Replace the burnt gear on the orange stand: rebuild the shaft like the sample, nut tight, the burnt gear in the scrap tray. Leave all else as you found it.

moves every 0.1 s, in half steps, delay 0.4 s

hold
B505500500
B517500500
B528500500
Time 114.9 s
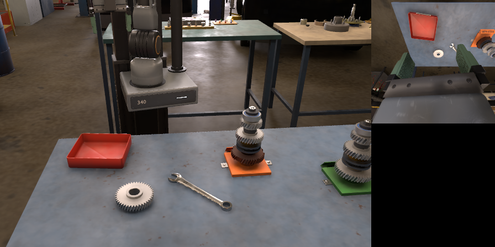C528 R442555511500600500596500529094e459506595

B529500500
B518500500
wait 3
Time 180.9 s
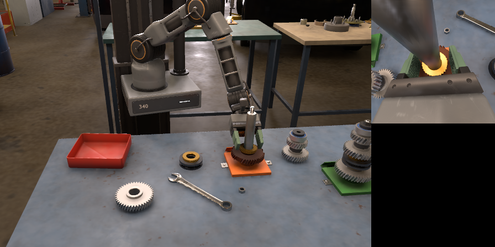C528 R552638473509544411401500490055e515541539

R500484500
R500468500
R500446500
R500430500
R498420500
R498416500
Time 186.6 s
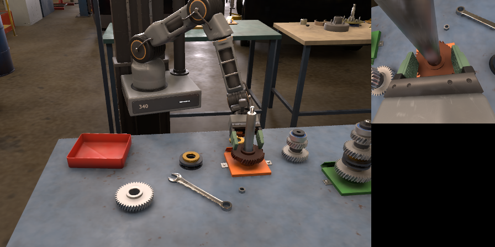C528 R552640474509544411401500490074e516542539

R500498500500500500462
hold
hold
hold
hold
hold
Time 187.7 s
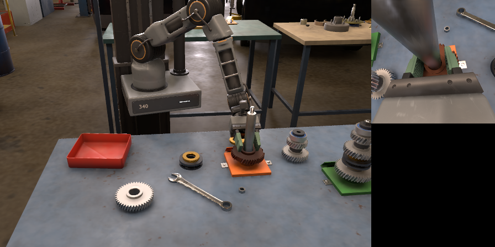C528 R552640473509544411401500490047e515543539

R500480502
R500468502
R500454502
R500432502496500498500
R500416502
R499394506
R499394506
R499402506
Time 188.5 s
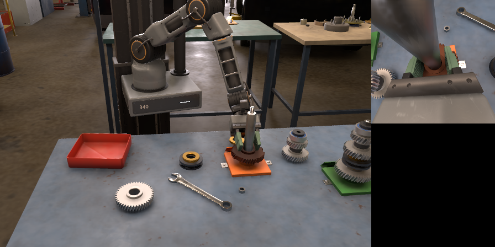C528 R552639473509546412401499490047e514540540

R499408506
R499408506
R497408506
R497410506
R497410506
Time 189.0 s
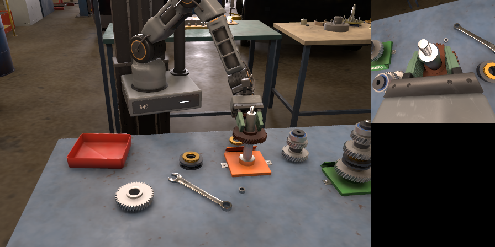C528 R552618473509546412401500490047e504526547

R497412506
R495416505
R479440503498504500500
R463484491500508500500
R437504486500516500500
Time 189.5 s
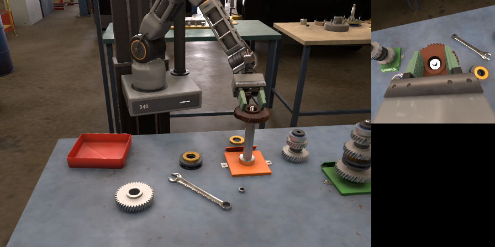C528 R552600473509545411401500490047e495517553

R415512485500522500500
R403518486500524500500
R399526485500526500500
R399530487500526500500
R399534489500526500500
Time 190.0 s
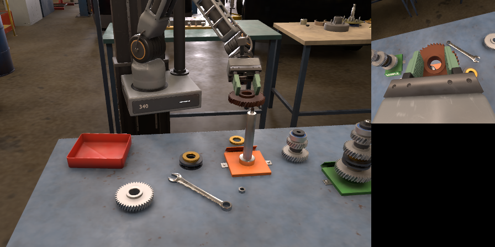C528 R542591471502544410400500498047e488514555

R398534493500526500500
R400532495500524500500
R397532501500526500500
R397532505500526500500
R398534509500524500500
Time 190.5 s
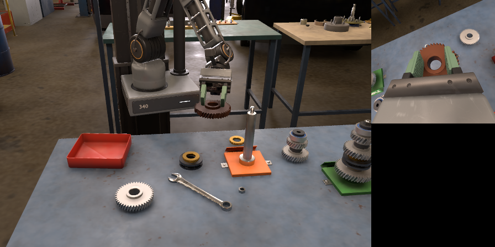C528 R515599467481544412402500522047e484514551

R400532512500524502500
R401530518500524502500
R401530522500524500500
R400530524500524500500
R400530528500524500500
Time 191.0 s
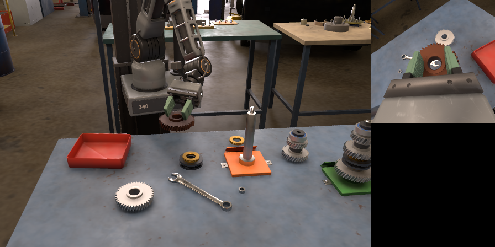C528 R487609467461544419410501543047e481515545

R403528532500522500500
R405528534500522500500
R405528536500522500500
R405530536500522500500
R404530538502522500500
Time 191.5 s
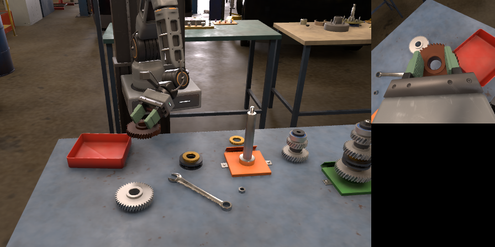C528 R460618472444544429422500562047e475517538

R407530537502522500500
R417530534500520500500
R428530529500518500500
R449526522500512502500
R470520514500508502500
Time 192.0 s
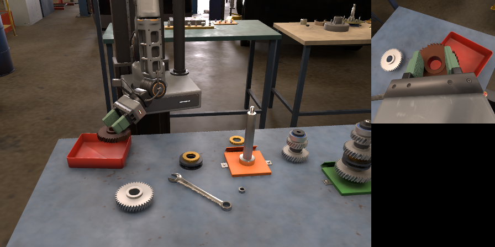C528 R434626481432544442435500576047e464522529

R487510506500504500500
hold
hold
hold
R502510500
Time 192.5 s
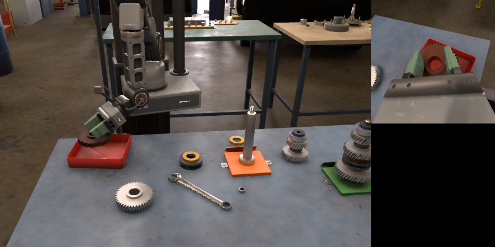C528 R419634486425544451445500584047e457527522

R500526500
R498536498
R498538498
R500534500
R502528502
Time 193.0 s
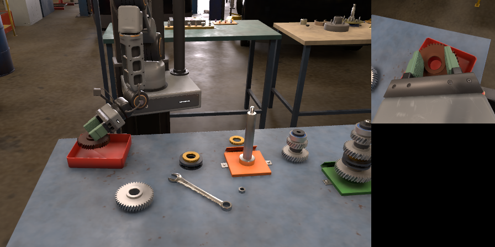C528 R419637486425544451445500584047e456530520

R502520500
R500514500
hold
R502502502
hold
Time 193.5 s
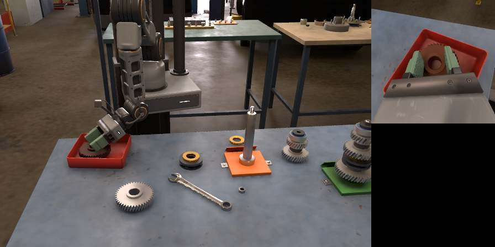C528 R419646486425544451445500584047e456538513

hold
R500496500500500500500
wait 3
R500500500500500500518
hold
hold
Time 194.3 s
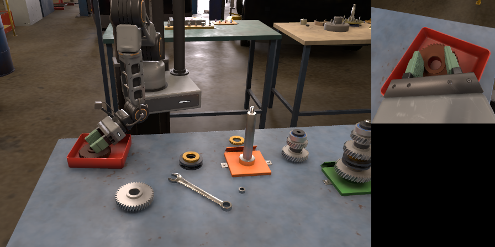C528 R418647486425544451445500584047e456540512

hold
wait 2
R500496500
R502488500
R507478493
R521474476500496500500
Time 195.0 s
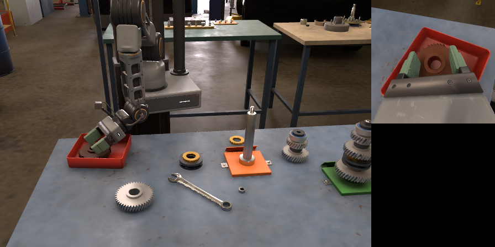C528 R419647486425544451445500584065e456540512

R540474457500492500500
R556478439500488500500
R566480426500486500500
R571484420500486500500
R573488416500486500500
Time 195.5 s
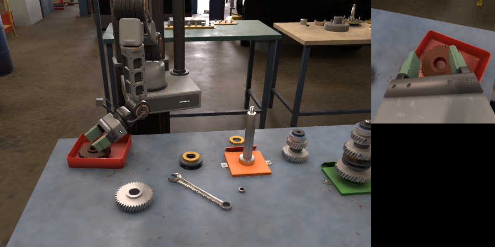C528 R423642481426544449443500582065e460535515

R575488417500486500500
R575488419498484500500
R575488419498484498500
R571490420500486498500
R568494424500486500500
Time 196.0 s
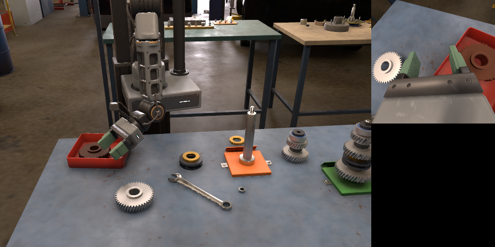C528 R442637460433544440433499574065e470535516

R563500431500486500500
R549506446500490500500
R535514460500492500500
R519522480
R505522495
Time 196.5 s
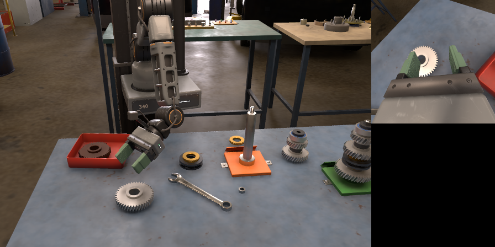C528 R460636441441544432424500566065e477538515

R500512500
hold
hold
hold
R495506495
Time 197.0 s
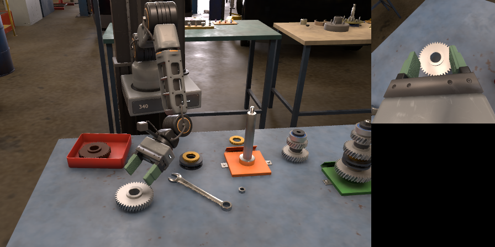C528 R466640434444544430422500562065e480545511

R491514489
R488522484
R486526482
R488524484
R491518489
R493512491
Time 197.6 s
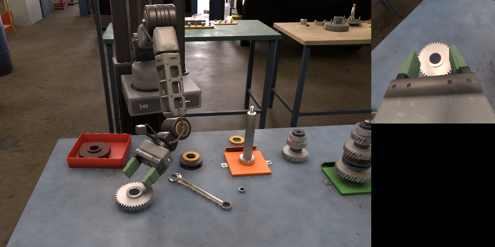C528 R465643432444544430422500562065e480548510

R495512493
R497508496
hold
hold
R500500500500500500470
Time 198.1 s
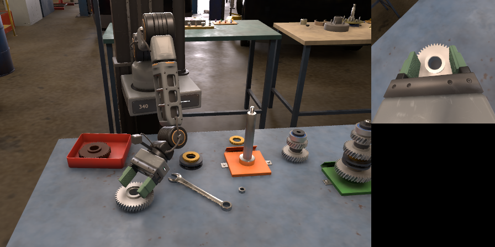C528 R462648429444544430422500562065e478553507

hold
hold
hold
hold
hold
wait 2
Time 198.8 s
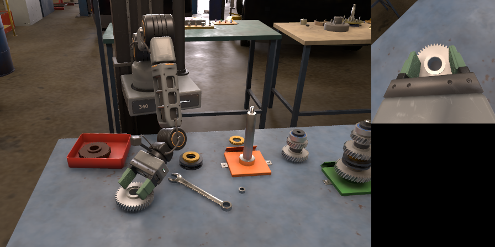C528 R462648428444544430422500562059e478553507

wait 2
R500486500
R502468500
R510440503498498500500
R521420511498494500500
R540414519498490502500
R555418527498488502500
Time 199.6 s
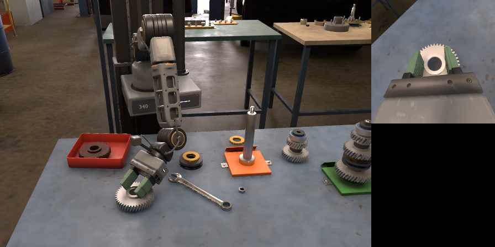C528 R462647429444545430421500562047e478551507

R568426533498484500500
R574434536498482500500
R578444538500480500500
R584448539500480500500
R586450541498480500500
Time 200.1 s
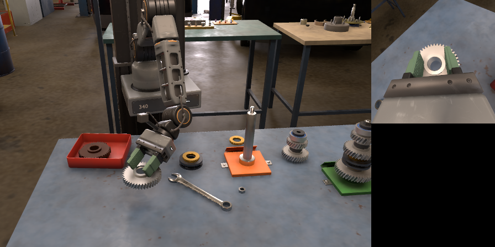C528 R472628433450544425417500555047e481535519

R586452541498478500500
R584452541498478502500
R586450541498478502500
R588450541500480500500
R586452541500480500500
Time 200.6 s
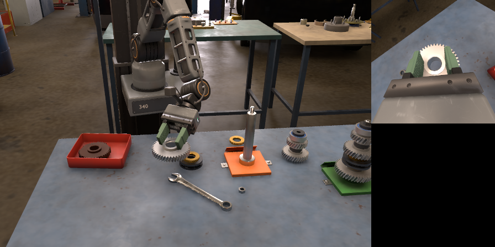C528 R492616443464545418409500541047e485526530

R588452541498478500500
R586452541498478500500
R586452541498478500500
R588452541498478498500
R587454543498478498500
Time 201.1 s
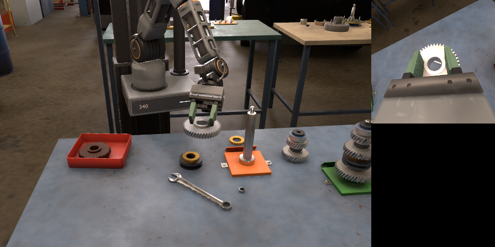C528 R516603455482545412402500520047e488518545

R587458543500478500500
R578472538500482500500
R566486533498484500500
R544502522498488500500
R523510511
